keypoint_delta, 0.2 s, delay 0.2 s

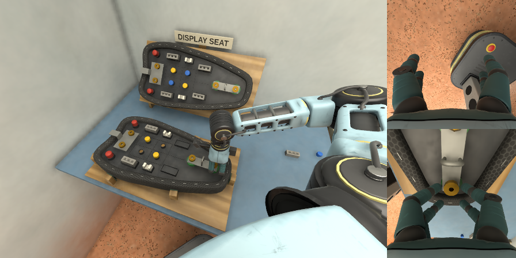R 95 547 280, 8 100 -3, 28 0 96, 34, tips 19 -25 131, 19 25 131, -19 24 131, -19 -24 131. L -285 967 -219, 0 100 0, 54 0 84, 112, tips 19 66 131, 19 -66 131, -19 -66 131, -19 66 131. Base. Head -29 50. Camera 1452, 0 77 64, 100 0 0

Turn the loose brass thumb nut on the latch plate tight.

R500500505533500531466500501t500507499i500493500m500493500r500507500 L500500500 B500500500
